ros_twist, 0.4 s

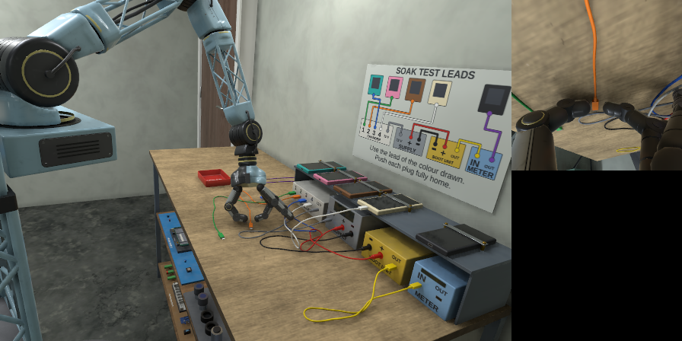R 541 -215 14, -16 -33 -93, 67 -73 14, 19, tips 0 -22 158, 30 124 157, 0 20 160, -30 122 159. Base. Camera -139 -821 489, 71 63 -32, 68 -73 7

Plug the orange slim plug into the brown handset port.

twist: {linear: {x: 0.000, y: 0.001, z: -0.017}, angular: {x: 0.00, y: 0.00, z: 0.00}}
gripper: {position: 0.019}
thumb: {thumb_x: 0.000, thumb_y: 0.000, thumb_z: 0.000}
index: {index_x: 0.000, index_y: 0.000, index_z: 0.000}
middle: {middle_x: 0.000, middle_y: 0.000, middle_z: 0.000}
ring: {ring_x: 0.000, ring_y: 0.000, ring_z: 0.000}
cmd_vel: {linear: {x: 0.000, y: 0.000}, angular: {z: 0.000}}
